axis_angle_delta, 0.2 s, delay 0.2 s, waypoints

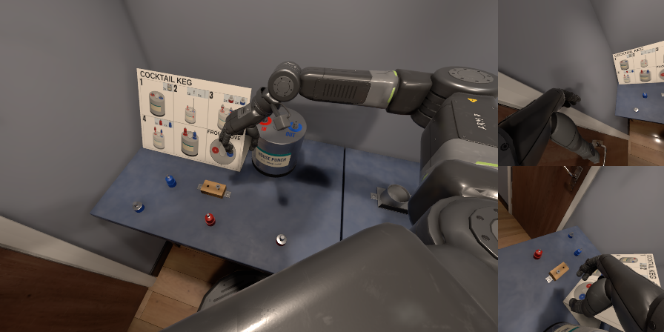R 426 -163 205, 0 0 -100, 35 94 -1, 45, tips 15 17 125, 24 77 125, 6 77 126, -10 40 66, -21 39 59. L 343 354 612, 0 0 -100, -100 0 0, 96, tips 15 12 123, 21 -106 124, 4 -106 125, -13 -107 122, -28 -104 102. Base. Head -23 54. Camera 58 -28 661, 53 -23 -81, -40 -92 0

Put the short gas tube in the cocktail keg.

right position: -0.4 6.7 -7.0; rotation: 0.12 -0.04 -0.99 3.5; gripper: 4.5; thumb: 0.0 -0.1 -0.1; index: 0.0 0.1 0.0; middle: 0.0 0.0 0.0; ring: 0.0 0.0 0.0; little: 0.0 0.0 0.0
left position: 0.0 0.0 0.0; rotation: -0.99 -0.14 0.04 0.2
base: 0.1 0.0 0.1
head: 0.2 -0.2
